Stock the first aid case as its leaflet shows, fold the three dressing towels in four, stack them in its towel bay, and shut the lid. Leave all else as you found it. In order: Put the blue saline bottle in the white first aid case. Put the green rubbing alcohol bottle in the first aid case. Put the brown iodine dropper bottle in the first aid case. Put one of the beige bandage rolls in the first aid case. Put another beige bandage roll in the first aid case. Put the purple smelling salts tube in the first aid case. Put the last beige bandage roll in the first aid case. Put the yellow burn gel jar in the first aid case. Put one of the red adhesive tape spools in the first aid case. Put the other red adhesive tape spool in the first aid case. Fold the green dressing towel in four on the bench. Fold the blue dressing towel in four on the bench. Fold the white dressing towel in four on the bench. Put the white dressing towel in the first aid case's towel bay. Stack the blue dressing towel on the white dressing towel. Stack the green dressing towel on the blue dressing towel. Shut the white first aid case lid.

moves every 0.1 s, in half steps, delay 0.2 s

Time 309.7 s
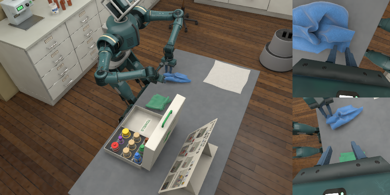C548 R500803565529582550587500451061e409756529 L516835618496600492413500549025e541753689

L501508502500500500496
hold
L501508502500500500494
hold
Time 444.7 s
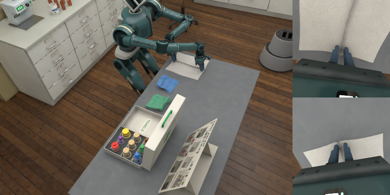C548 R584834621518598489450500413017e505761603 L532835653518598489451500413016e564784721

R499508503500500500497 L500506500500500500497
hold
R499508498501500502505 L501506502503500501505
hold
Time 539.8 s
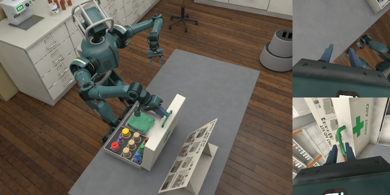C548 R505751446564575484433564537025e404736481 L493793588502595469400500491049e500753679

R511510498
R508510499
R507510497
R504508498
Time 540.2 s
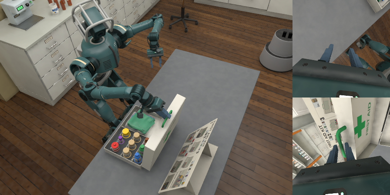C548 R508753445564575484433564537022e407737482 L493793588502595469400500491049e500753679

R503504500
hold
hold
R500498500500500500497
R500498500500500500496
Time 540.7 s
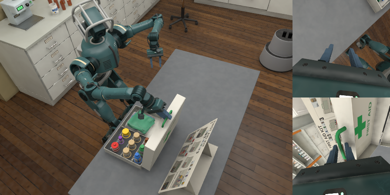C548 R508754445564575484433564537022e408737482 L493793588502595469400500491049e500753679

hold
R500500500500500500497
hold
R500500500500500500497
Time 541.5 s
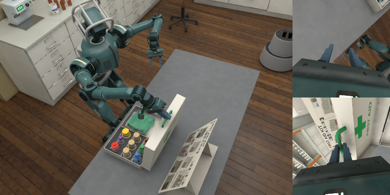C548 R508754445563576484433564537010e408737482 L493793588502595469400500491049e500753679

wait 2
R493496503501500498500
R484494508
R474490516502500497500
R466490520502498497500
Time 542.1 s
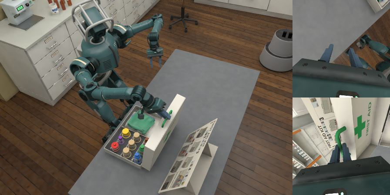C548 R508754445564576485433564537010e407737482 L493793588502595469400500491049e500753679

R462490522502498497500
R462490522502498497500
R462492522502498497500
R461494521502498497500
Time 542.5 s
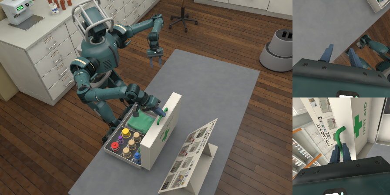C548 R500752450566574486434565537010e394738476 L493793588502595469400500491049e500753679

R459494523502498497500
R459496523502498497500
R461498521
R461500521501498498500
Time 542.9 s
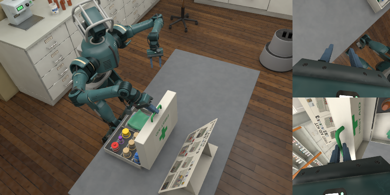C548 R492752454567573488435566536010e386739474 L493793588502595469400500491049e500753679

R462500522502498497500
R459502523502496497500
R459504523502496497500e455510498
R462506522e456508500
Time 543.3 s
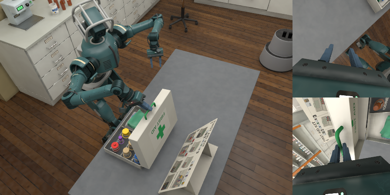C548 R483752459569571490435567536010e373742472 L493793588502595469400500491049e500753679

R462508522502498497500e456512500
R462510522
R462512522502498497500
R463514521
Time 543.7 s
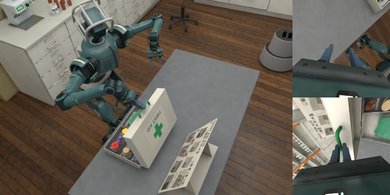C548 R474754464571570493436569535010e364745472 L493792588502595469400500491049e500753679

R465516519504498498500
R466518520
R466520520501498498500
R466522520501496498500
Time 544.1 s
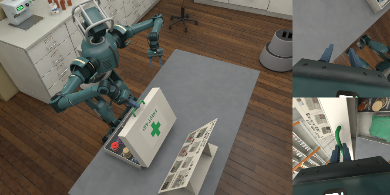C548 R466757469573568495437569535010e355749473 L493793588502595469400500491049e500753679

R466522520502496497500
R468524517
R471524516501498498500
R472524515501498498500
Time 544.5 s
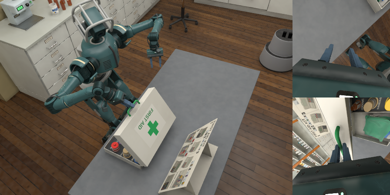C548 R459761473574567497438570534010e348753475 L493793588502595469400500491049e500753679

R476520513
R484514508501500498500
R492508504
hold
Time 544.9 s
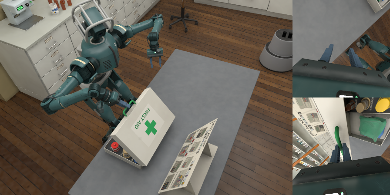C548 R453766476575566498438571534010e341757477 L493793588502595469400500491049e500753679

hold
R496504502
R489510505503500500500
R483518510501498498500
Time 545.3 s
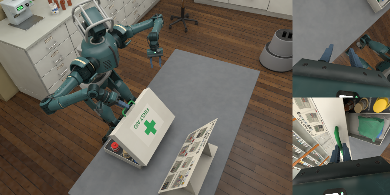C548 R452767477575566498439571534010e339757478 L493793588502595469400500491049e500753679

R477524511501498498500
R475528514502498497500
R474530513
R476530513501498498500
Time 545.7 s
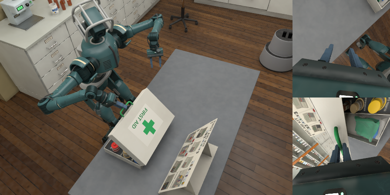C548 R447772480576564500439572533010e333761482 L493793588502595469400500491049e500753679

R476530513501498498500
R476534513502498497500e467522526
R477532511502498497500
R480532511
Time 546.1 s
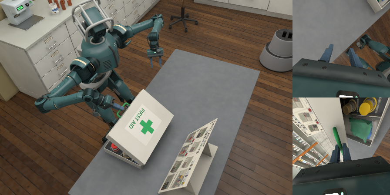C548 R441779483578563502440573533010e325764487 L493792588502595469400500491049e500753679

R480536511501498498500
R480536511502498497500
R481536509502498497500
R483536507
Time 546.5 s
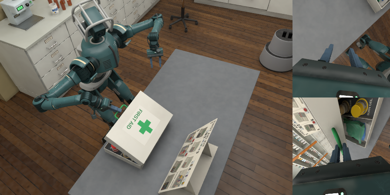C548 R437787486579561504441574533010e319767492 L493793588502595469400500491049e500753679

R483538507501498498500
R485538507501498498500
R485538507502498497500
R487538505502498497500e483510520
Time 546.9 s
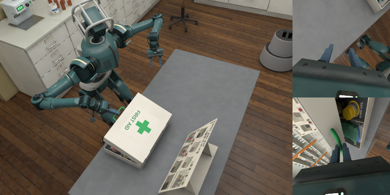C548 R433795488580560506441574532010e315768497 L493793588502595469400500491049e500753679

R487538505501498498500e487512518
R489538505501498498500
R490538503
R492532501501500498500
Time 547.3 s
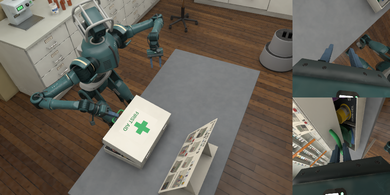C548 R431803489581559508442575531010e312770500 L493793588502595469400500491049e500753679

R494528501502498497500
R494524501
R494522501 L500500500
R496518499
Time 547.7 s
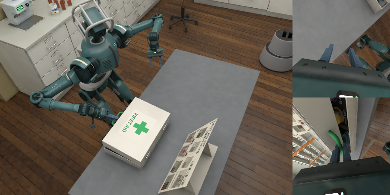C548 R429810490582557510443576531010e311770502 L493793588503595469400500491049e500753679

R497516500501500498500
R498512499
R498508499e499512504
Re499512504
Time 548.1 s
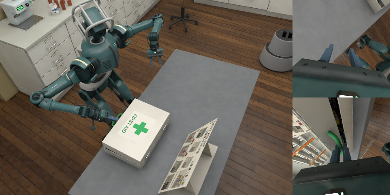C548 R428814490582556511443576531010e311770503 L493793588502595469400500491049e500753679

hold
hold
R498500499
R498504499
R498506499501498498500
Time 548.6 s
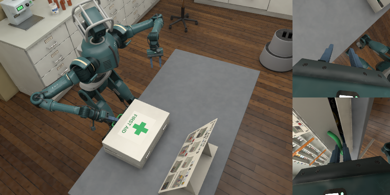C548 R428815491582556511443576531010e311772503 L493793588502595469400500491049e500753679

R498506499
R498508499
R498510499
R498508499
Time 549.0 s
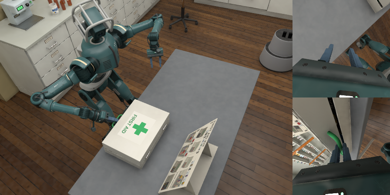C548 R428816491582556512444577531010e311772503 L493793588502595469400500491049e500753679

hold
hold
R500500497
hold
hold
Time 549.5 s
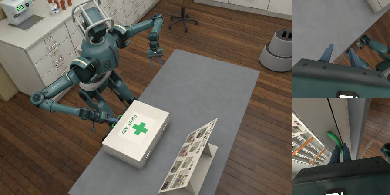C548 R428818491582556512443577531010e311772503 L493793588502595469400500491049e500753679

R501498498501500498509
hold
hold
hold
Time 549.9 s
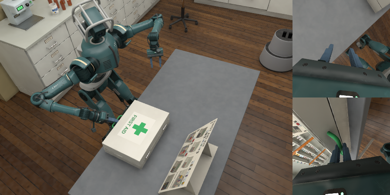C548 R428818490582555512444577531018e311772503 L493793588502595469400500491049e500753679

hold
R497500500
R494498501
R493494500
R491494499500500500503
